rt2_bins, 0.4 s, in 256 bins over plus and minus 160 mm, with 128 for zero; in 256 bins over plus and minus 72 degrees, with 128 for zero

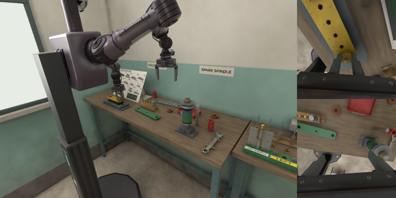R 436 -274 318, 0 0 -100, 26 -97 0, 110. L 395 231 84, 0 -1 -100, 86 -50 0, 25. Base. Camera -293 -857 561, 64 67 -37, 70 -71 -8

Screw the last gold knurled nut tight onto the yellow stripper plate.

0 128 128 128 128 128 128 0 128 128 128 128 128 44 219 128 128 128
